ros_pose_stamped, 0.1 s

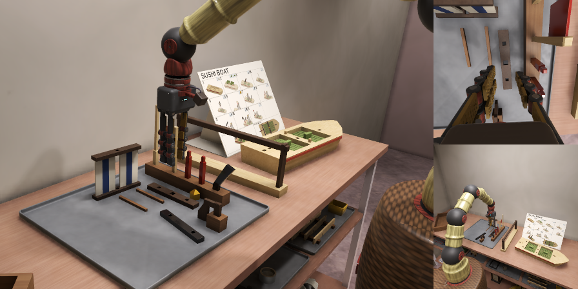R 695 27 131, 0 -1 -100, -18 -98 1, 36. Camera 133 919 562, 42 -84 -35, -88 -47 8
pose: {position: {x: 0.6954, y: 0.0269, z: 0.1313}, orientation: {x: 0.996, y: -0.092, z: -0.002, w: 0.004}}
gripper: {position: 0.0358}

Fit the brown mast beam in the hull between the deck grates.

pose: {position: {x: 0.6951, y: 0.0266, z: 0.0873}, orientation: {x: 0.997, y: -0.077, z: 0.001, w: 0.001}}
